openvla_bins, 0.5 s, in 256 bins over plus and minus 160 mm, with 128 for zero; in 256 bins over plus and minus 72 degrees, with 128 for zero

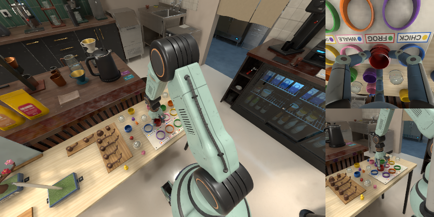R -41 88 832, 7 59 81, -99 10 1, 48, tips 0 -32 146, 27 16 146, -28 16 146. Base. Camera 754, 0 -62 -78

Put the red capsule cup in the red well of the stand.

127 112 115 127 131 133 138 128 116 128 140 135 128 117 134 128 128 128 128
